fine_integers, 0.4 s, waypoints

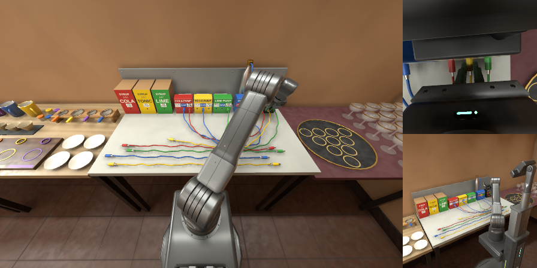R 682 -467 52, 40 0 -92, 1 -100 0, 15. Base. Head 0 46. Camera -86 -3 600, 70 0 -72, 0 -100 0
68181,-46700,5221,-30726,-175,-6454,1486,0,0,0,-25,7993

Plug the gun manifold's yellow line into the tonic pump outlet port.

66335,-46333,7707,-30643,-652,-6433,2714,-51,15,-7,-20,7994
